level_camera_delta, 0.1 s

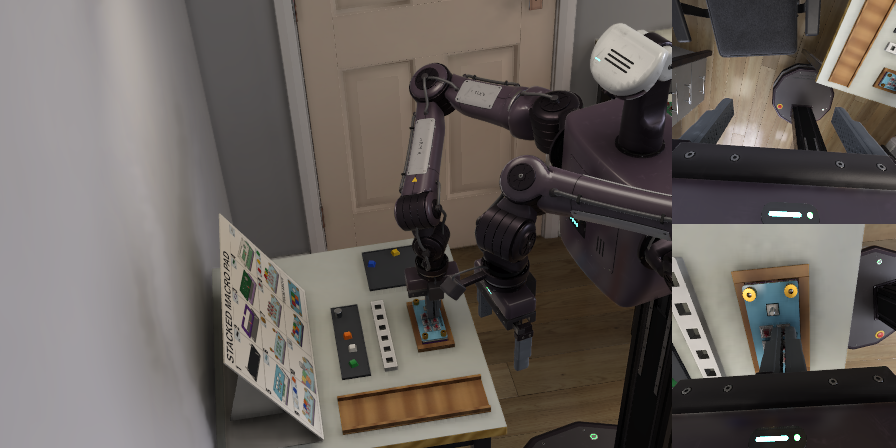R 74 1491 1439, -1 100 0, 99 1 12, 3. L 156 1090 991, 0 100 0, -33 0 94, 110. Base. Camera 1532, -6 65 76, 100 9 0

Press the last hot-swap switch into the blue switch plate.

R500506499500500500498 L499500500500500500500 B500500500
